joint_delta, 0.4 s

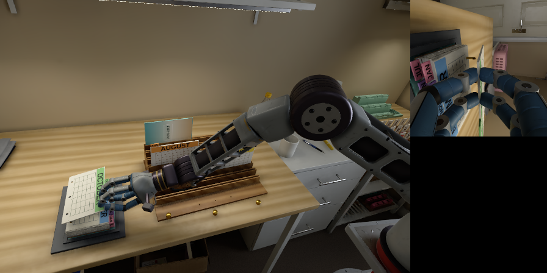R joints 25 59 84 133 43 -153, 1110 -248 902, 95 10 -30, 30 4 95, 0, tips 19 -5 145, 18 7 145, -18 7 145, -18 -5 146. Torso joints 387. Base. Camera 950 209 1458, -19 -79 -58, -98 16 10

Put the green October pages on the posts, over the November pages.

R499509494495489500500t500526482i500461471m500461471r500541468 B500500500
